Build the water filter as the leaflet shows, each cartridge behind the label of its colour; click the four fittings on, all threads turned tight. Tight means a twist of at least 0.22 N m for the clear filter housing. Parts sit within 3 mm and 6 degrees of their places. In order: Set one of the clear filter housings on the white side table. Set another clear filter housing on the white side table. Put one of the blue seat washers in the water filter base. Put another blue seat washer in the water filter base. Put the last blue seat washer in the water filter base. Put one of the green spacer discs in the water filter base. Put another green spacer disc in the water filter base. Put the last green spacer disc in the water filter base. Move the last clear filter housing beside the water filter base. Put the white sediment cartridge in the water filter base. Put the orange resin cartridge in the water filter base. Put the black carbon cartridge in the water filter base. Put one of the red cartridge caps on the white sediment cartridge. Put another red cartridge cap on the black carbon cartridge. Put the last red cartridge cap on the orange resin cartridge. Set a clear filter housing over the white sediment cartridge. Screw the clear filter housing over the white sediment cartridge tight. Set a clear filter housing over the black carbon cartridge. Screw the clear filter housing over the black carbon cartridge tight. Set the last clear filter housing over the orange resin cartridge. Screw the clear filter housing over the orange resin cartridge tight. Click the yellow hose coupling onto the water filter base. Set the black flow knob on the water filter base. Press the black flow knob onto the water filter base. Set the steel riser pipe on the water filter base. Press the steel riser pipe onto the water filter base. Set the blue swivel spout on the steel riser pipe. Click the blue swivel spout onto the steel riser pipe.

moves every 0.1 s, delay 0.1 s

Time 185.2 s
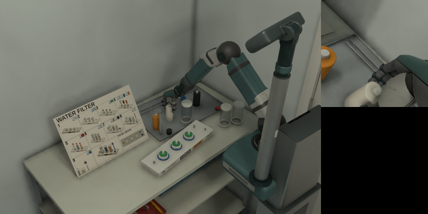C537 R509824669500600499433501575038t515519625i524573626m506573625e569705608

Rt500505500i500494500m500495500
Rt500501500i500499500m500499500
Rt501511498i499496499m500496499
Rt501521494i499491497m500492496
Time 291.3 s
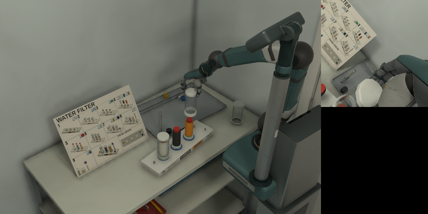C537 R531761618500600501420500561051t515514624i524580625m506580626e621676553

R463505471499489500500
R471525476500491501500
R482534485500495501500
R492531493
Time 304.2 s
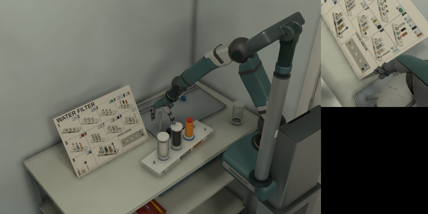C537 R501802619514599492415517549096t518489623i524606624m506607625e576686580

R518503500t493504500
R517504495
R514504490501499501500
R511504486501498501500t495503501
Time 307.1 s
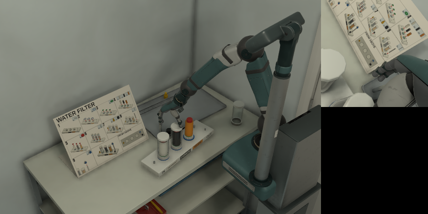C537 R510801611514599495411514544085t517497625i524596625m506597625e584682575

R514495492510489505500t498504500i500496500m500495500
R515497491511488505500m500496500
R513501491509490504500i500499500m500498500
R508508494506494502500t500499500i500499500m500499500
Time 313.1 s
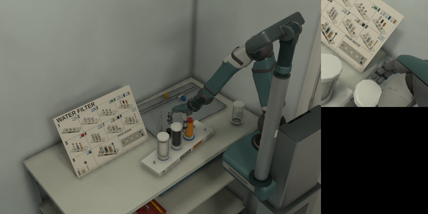C537 R518802608487598487429500570072t515503624i524590626m507591626e592679572

R533490531502509498500
R538496536502510498500
R541500538502511497500
R543501539502512497500
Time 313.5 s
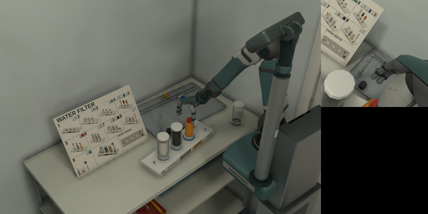C537 R530797619487599490437499578072t515503624i524590626m507591626e600677570

R544501538502512497500
R545501537502511497500
R547501536502511497500
R549502534502512497500
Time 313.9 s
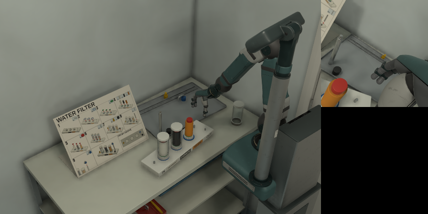C537 R547797634489599494451500587072t515503624i524590626m507591626e604676571

R550502532502512497500
R551502531502512496500
R552501530501512496500
R552501528501512496500
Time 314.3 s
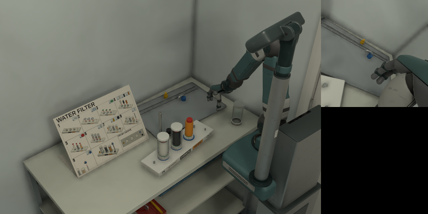C537 R567798647493600498467499594072t515503624i524590626m507591626e606677573

R553502526501511496500
R553504525501511496500
R550507524501510497500
R539512519500508497500
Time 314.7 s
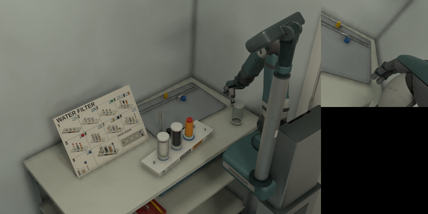C537 R587799658497600500483500598072t515503624i524590626m507591626e609677577

R527515512500505498500
R515511506
hold
hold
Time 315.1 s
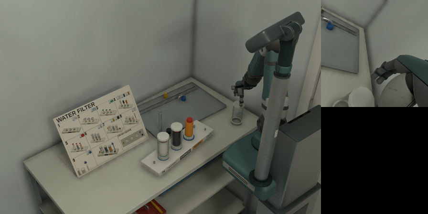C537 R599804663500600500491500600072t515503624i524590626m507591626e610679585

hold
hold
hold
R500508500
R500517500500500500500
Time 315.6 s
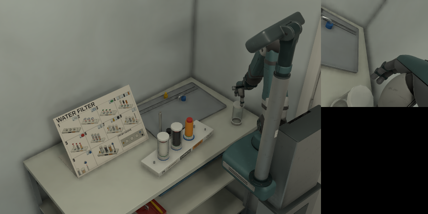C537 R599804663500600500491500600072t515503624i524590626m507591626e610679585

R500521500
R501519500
R500511500
R500504500
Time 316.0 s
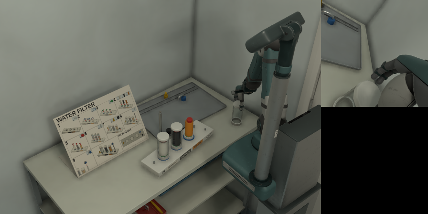C537 R599812663500600500491500600072t515503624i524590626m507591626e610682592

hold
Rt500505500i500496500m500495500
hold
Rt500505500i500496500m500495500
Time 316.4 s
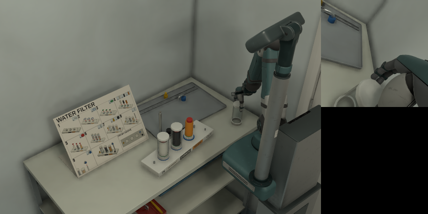C537 R599813663500600500491500600068t515505624i524588626m507588626e610682594

Rt500505500i500496500m500495500
Rt500504500i500496500m500495500
Rt500504500i500496500m500495500
Rt500504500i500496500m500495500
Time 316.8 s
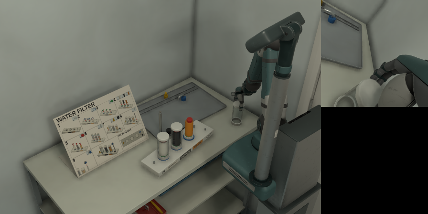C537 R599813663500600500491500600057t515510624i524584626m507582626e610682594

Rt500504500i500495500m500495500
Rt500499500i500495500m500499500
Rt500501500i500500499m500499500
Rt500509500i500498500m500496499
Rt501517498i499495499m500492498
Rt501522497i499491499m500490497
Rt501520497i499490499
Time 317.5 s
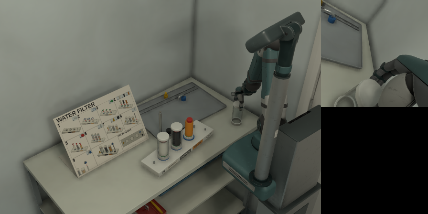C537 R599813663500600500491500600051t515513624i524580625m507580626e610682594

Rt501520497i499489499m499488497
hold
hold
R496489497500499500500
R490478494500497500500
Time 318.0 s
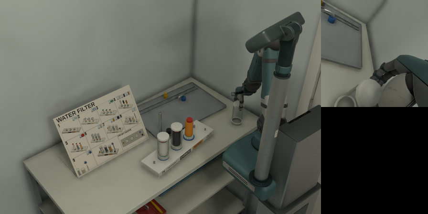C537 R599812663500600500491500600050t515513625i524579625m506579625e610682594

R479471488500494500500
R469468482500491500500
R462469478500488500500
R458472476500487500500
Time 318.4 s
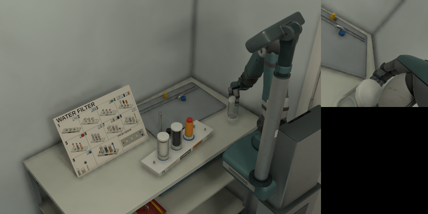C537 R590800657500600500480500598050t515513625i524579625m506579625e609678580

R456473476500486500500
R455473475499486500500
R455473474499486501500
R455473474500486501500
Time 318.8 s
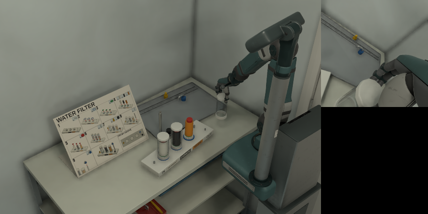C537 R572789647501600500461500592050t515513625i524579625m506579625e611675565

R455473475500485501500
R454473475500485500500
R454473474499485500500
R454473473499486501500
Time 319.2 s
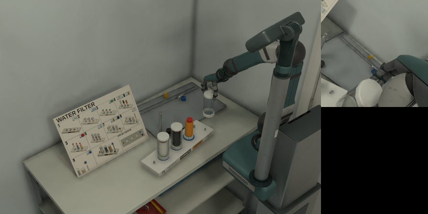C537 R555777638501600501442500582050t515513625i524579625m506579625e615675556

R454477473500486501500
R456482474500487501500
R465496479499490501500
R476508486499493500500
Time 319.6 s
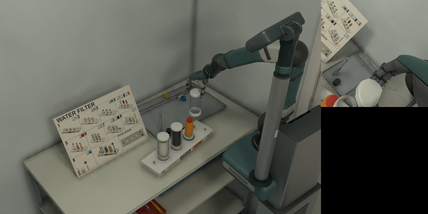C537 R537769628500600501428500569050t515513625i524579625m506579625e617676555

R487509492
R495503496500499501500
R499500498
hold
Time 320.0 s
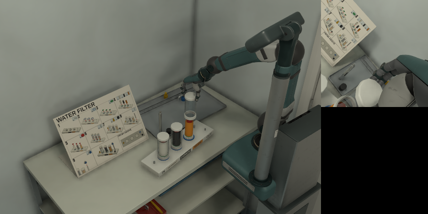C537 R533772625500600500425500566050t515513625i524579625m506579625e615675558

hold
Rt500521497m501489498
R500502500
R499507500499502500500
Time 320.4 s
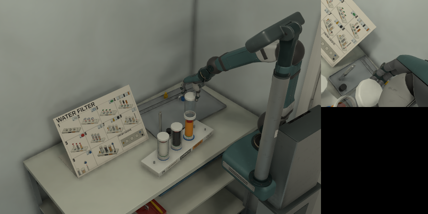C537 R533772625500600500425500566050t515513625i524579625m506579625e615675558

R499512501498502501500
R499515501498502500500
R500518501
R500522500
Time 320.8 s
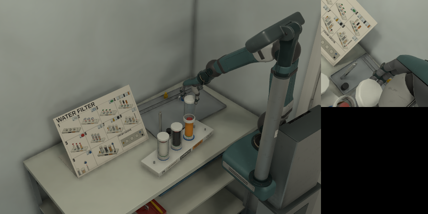C537 R532777625500600498427501568050t514513625i524579625m507579626e612675560

R500524500
R500525500
R500526500
R500525500t502521497
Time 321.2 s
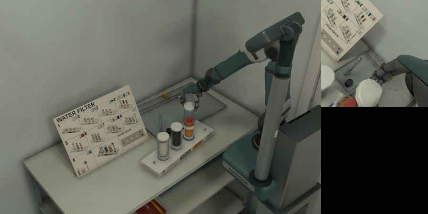C537 R532788625500600498427501568050t514513625i524579625m507579626e606676565

R500524500
R500523500
R500517500
hold
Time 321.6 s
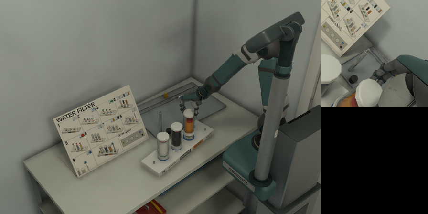C537 R532798625500600498427501568050t514513625i524579625m507579626e599677571

hold
R501499500
Rt503521497
R500501500501500500500
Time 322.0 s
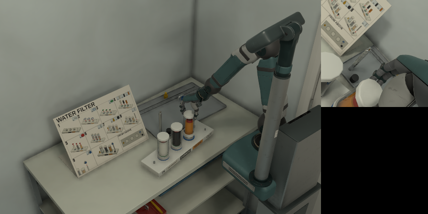C537 R532799625500600498427501568050t514513625i524579625m507579626e598678573

R501504499502498500500
R501506499
R500506500
R500505500
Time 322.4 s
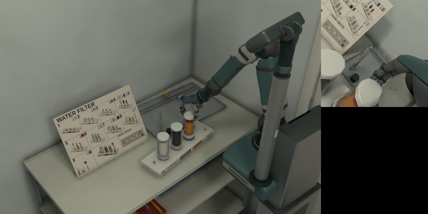C537 R533801625500600500425500567050t516513625i524579625m507579626e597678573

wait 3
Rt501511499i499495500m500495499
Rt500501500i500500501m500500501
Rt500498500i500502500m500502500
Rt500496500i500504500m500504500
Rt500490500i500510499m500511499
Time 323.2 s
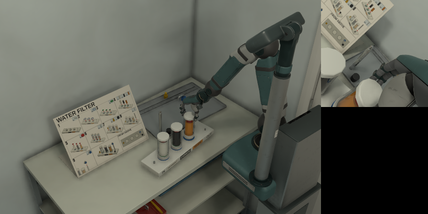C537 R533801625499600500425500567054t515511625i524581626m507581626e596678574

Ri500510499m500511499
Rt500494500i500506500m500507500
Ri500502500m500502500
Rm500499500
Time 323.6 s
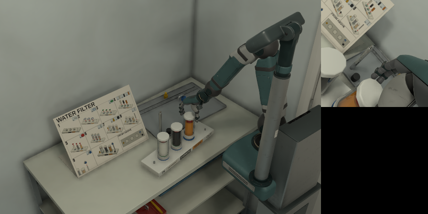C537 R533802625500600500425500567072t515503625i524590625m507590625e596678574

Rt500501500
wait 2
R500492500t500487499i500512500m500513500
R500486501t500485498i500513500m500516500
R497487503499500498500
R493492506497500496500i500505499
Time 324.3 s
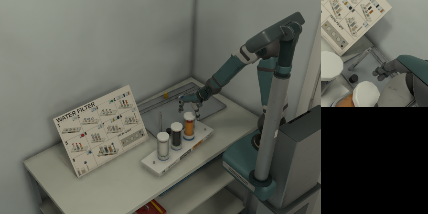C537 R533798625500600500425500567096t515491624i524603625m507603626e598677572

R489498509496500495500
R488502511495500494500
R489504511495500494500
R490506509496500495500
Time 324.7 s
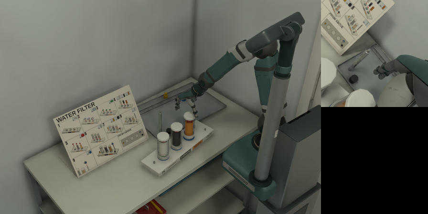C537 R528797629508599493426510566096t515488623i524606624m507606625e595678575

R494508506498499497500
R497510501
R494507495500498500500
R489503490500497500500
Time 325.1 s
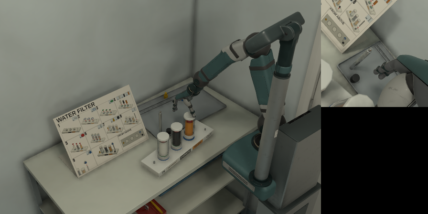C537 R526800631512599490425515565096t514487622i524606624m507606625e590681579

R484503491500496500500t503501501
R482503496500497500500t505502501
R483502503
R485501509t506506502
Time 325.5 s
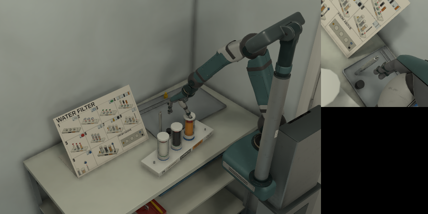C537 R520801628514599490422517561096t513483621i524606624m507606625e587682580

R489501514501501501500t504507502
R494501518501502501500t503508503
R500502520501504501500t501507502
R506502520501505501500t499508502
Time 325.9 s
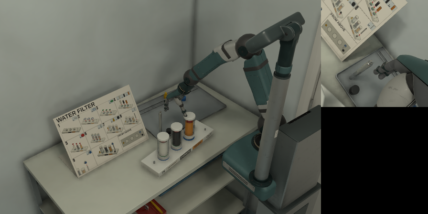C537 R516801634513599490423517562096t520484622i524606624m507606625e584684583

R512502517501505501500t496509502
R516502514501505501500t494508502
R519503508501504501500t493507501
R521503503501503501500t492506501
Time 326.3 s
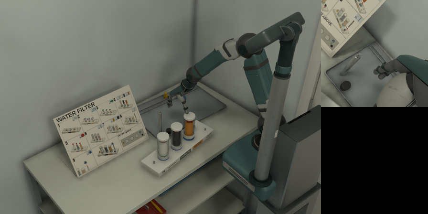C537 R520801640512599488428517568096t521489623i524606624m507606625e585684586

R520503496t491504500
R517504490
R512504485t492502499
R507504482501497501500t493501499
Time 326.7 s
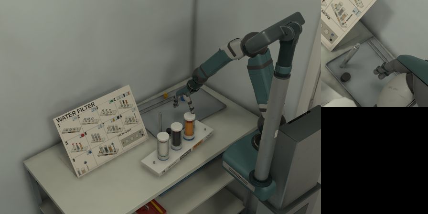C537 R527800638511599488430516570096t517492623i524606624m507606625e589682583

R501505480501495500500t494501499
R496505479501494501500t496501500
R490505481501494501500t499501501
R485503485501495501500t503501501
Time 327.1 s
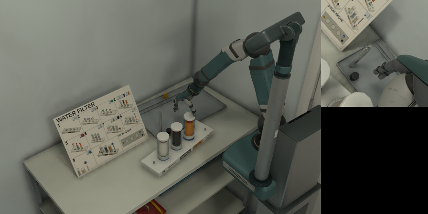C537 R527801631513599489426516565096t508493622i524606624m507606625e590681580

R481503490500496501500t507501502
R480503496500497501500t509503502
R481503503t509503502
R484502509t509504501
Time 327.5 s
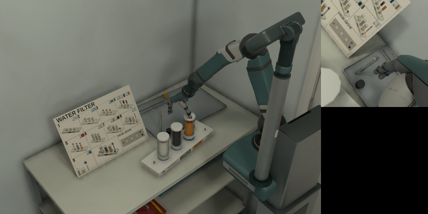C537 R520801628514599490422517560096t510488622i524606624m507606625e587682580

R489502514501501502500t508505501
R494502518501503502500t507505501
R500502520501504501500
R505502520501505501500
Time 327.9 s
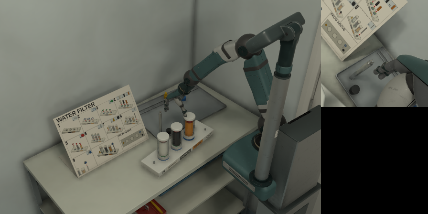C537 R516801634513599489424517562096t518488622i524606624m507606625e583684583

R511503517501505501500
R516503514501505501500t498505501
R520503509501504501500t494504501
R521503503501503501500t492504501
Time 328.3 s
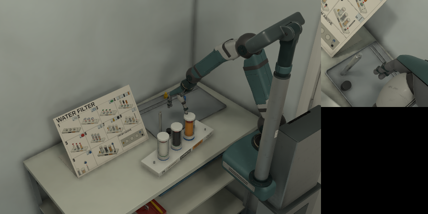C537 R520801640512599488428517568096t524489622i524606624m507606625e584684586

R520503496t490503501
R517503490t491504501
R512504485t491503500
R507504482501498501500t491503500
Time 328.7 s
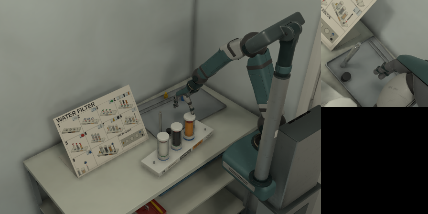C537 R527801638512599488430517569096t519491623i524606624m507606625e588682584

R501505480501496501500
R496505479501494501500t494501500
R490505481501494501500
R486504485501494501500t501500500
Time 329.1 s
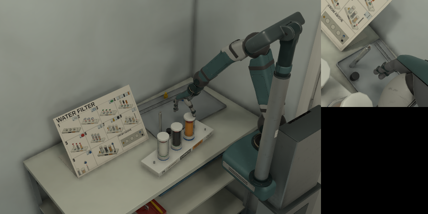C537 R527801631512599489426517565096t508493622i524606624m507606625e590681580

R482504490501495501500t505500501
R480503496501497501500t508502502
R481503503t510503502
R484502509t510504502
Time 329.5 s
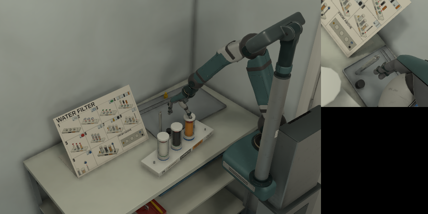C537 R520802628513599490422517560096t509487621i524606624m507606625e586682581

R488502514501502501500t509505502
R493502518501503501500t507505501
R500502519501504501500t506505501
R506502520501505501500
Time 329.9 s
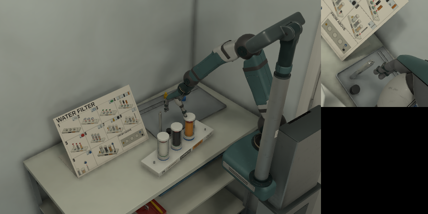C537 R516802634513599489423517562096t517487622i524606624m507606625e583684584

R511503518501505501500t501505501
R515503515501505501500t497505501
R519503509501504501500t494505501
R521503503501503501500t492505501
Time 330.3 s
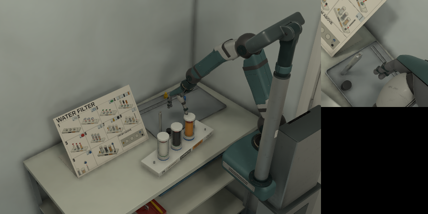C537 R520802640512599488428517567096t524489622i524606624m507606625e584685586

R520504495501502501500t490504501
R517504490t490504501
R513504486501499501500t490504501
R508504482501497501500t491504500
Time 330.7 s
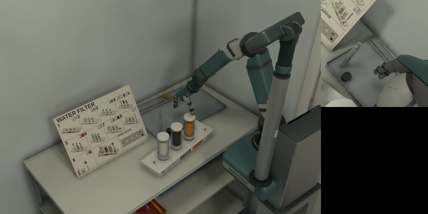C537 R527802638512599488430517570096t519491623i524606624m507606625e588683584

R501505479501495501500t491502500
R496505479501494501500
R490506481501494501500
R486505484501494501500t501500500
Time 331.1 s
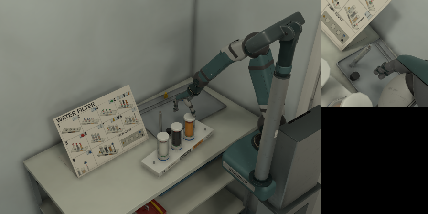C537 R527802631513599489426517565096t508494623i524606624m507606625e589681581

R482504490501495501500t505500500
R481503496501497502500t509501501
R481503503t510502501
R484503509t509503501
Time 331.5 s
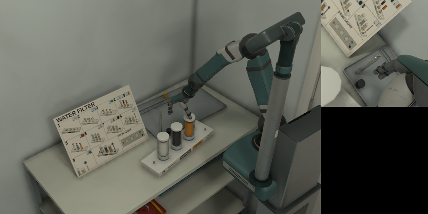C537 R520802628513599490422517561096t509489622i524606624m507606625e586682581

R489503514501502501500t508504501
R494503518501503501500t507504501
R500503519501504501500
R505503518501504501500
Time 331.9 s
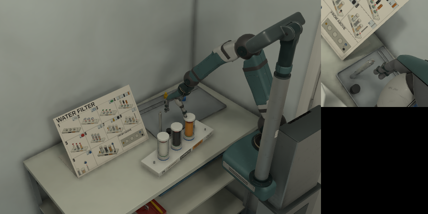C537 R516803634513599489424517562096t518488622i524606624m507606625e583684584

R505502512t500505502
Rt497506502
Rt494506502
Rt493505501
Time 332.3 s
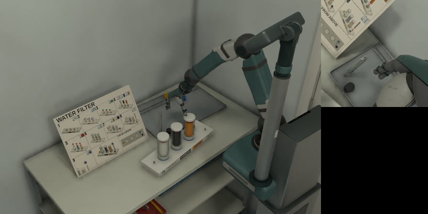C537 R517803638513599489426517565096t522487622i524606624m507606625e583685586

R501503501t492505501
R506503504501502501500t492505500
R512503507501503501500t492505500
R517503506501503501500t491504500
